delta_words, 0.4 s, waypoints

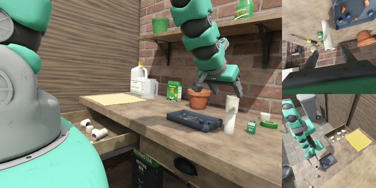R 304 79 577, 61 64 47, -61 0 79, 72. Camera 398, 1 16 99, 100 -4 0

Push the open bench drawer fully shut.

R left 10 up 4 near 8 tipaway 0
